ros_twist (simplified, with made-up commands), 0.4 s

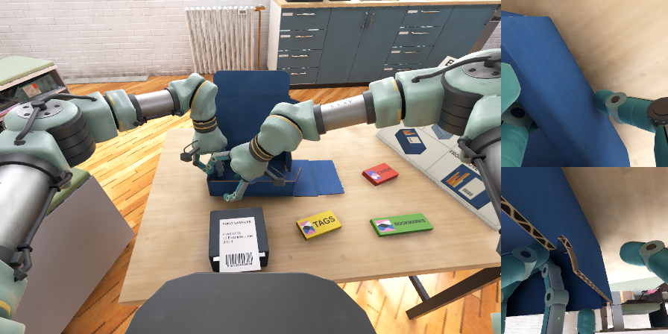R 505 63 838, 15 55 -82, -68 66 32, 74, tips 0 -42 146, 36 21 146, -43 27 147. L 576 104 801, -9 -7 -99, -1 100 -7, 7, tips 0 17 145, 7 -6 143, -7 -6 143. Base. Head 0 44. Camera 105 0 1282, 71 0 -70, 0 -100 0

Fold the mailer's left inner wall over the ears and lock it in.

right_twist: {linear: {x: -0.001, y: -0.006, z: -0.016}, angular: {x: 0.00, y: 0.00, z: 0.00}}
right_gripper: {position: 0.061}
right_thumb: {thumb_x: 0.000, thumb_y: 0.000, thumb_z: 0.000}
right_index: {index_x: 0.000, index_y: 0.000, index_z: 0.000}
right_middle: {middle_x: 0.014, middle_y: -0.012, middle_z: -0.006}
left_twist: {linear: {x: 0.000, y: 0.000, z: 0.002}, angular: {x: 0.00, y: 0.00, z: 0.00}}
left_gripper: {position: 0.000}
left_thumb: {thumb_x: 0.000, thumb_y: -0.004, thumb_z: 0.001}
left_index: {index_x: 0.000, index_y: 0.000, index_z: 0.000}
left_middle: {middle_x: 0.002, middle_y: -0.002, middle_z: 0.001}
cmd_vel: {linear: {x: 0.000, y: 0.000}, angular: {z: 0.000}}
head: {pan: 0.00, tilt: 0.00}
